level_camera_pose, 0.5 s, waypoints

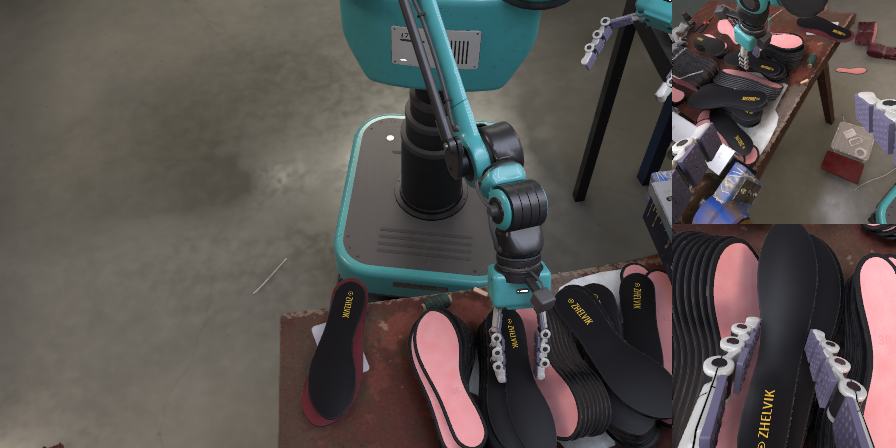R 202 1147 539, 3 81 -58, -100 0 -5, 44. L 380 936 912, -56 50 -66, -72 10 69, 116. Camera 1219, -5 81 58, 100 7 0
R550787385503581442400500495044 L595734478444550434428510569116

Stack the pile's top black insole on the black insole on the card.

R550778385503581442400500495042
